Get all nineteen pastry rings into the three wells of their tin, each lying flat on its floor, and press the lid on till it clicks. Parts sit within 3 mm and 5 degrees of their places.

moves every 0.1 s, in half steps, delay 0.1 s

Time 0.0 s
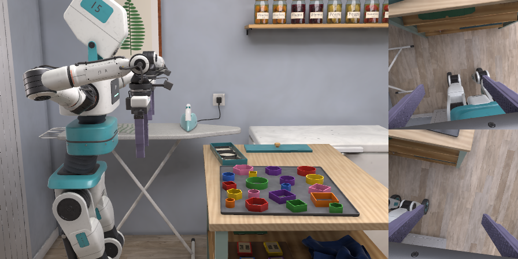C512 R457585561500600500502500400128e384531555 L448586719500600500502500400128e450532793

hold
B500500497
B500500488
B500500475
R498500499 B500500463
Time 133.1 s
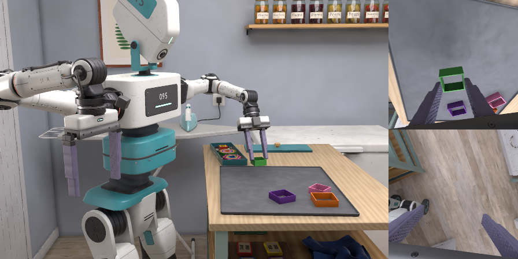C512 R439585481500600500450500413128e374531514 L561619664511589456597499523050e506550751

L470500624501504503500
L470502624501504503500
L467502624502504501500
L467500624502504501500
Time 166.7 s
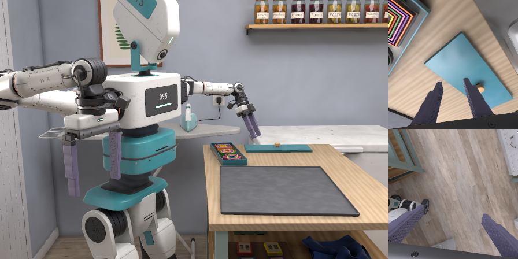C512 R439585481500600500450500413128e374531515 L585622773540589479545500589047e490555755

L594504513500440500500
L592514512501446498500
L583522511501454498500
L554528509503472499500
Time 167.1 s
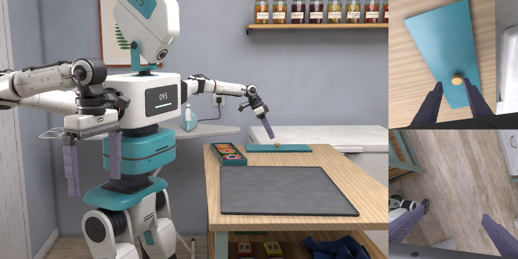C512 R439585481500600500450500413128e374531515 L605625775545589496507501600047e505553752

L524528506503488499500
L507516504
hold
hold
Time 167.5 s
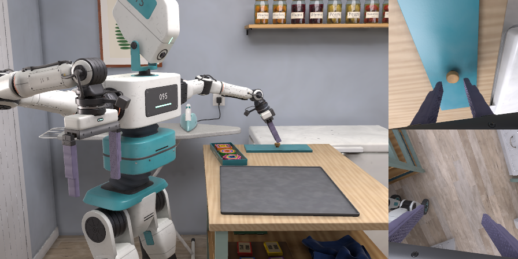C512 R439585481500600500450500413128e374531515 L608629775546589500502500600047e508553750

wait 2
L499518502
L497532501
L500530500
L500520500500500500472
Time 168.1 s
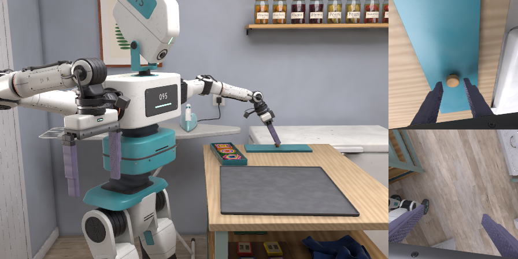C512 R439585481500600500450500413128e374531515 L608634776545589500502500600047e509553750

L501512498
L500506500
L500502500
hold
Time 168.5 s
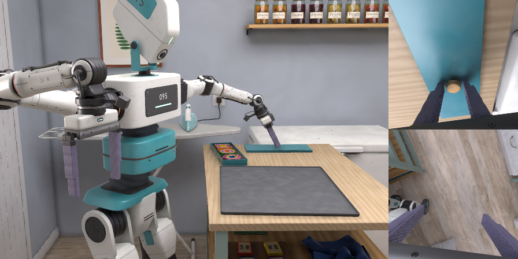C512 R439585481500600500450500413128e374531515 L608635776545589500502499600029e510553750

hold
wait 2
L500484500
L498466499
L488440492498508499500
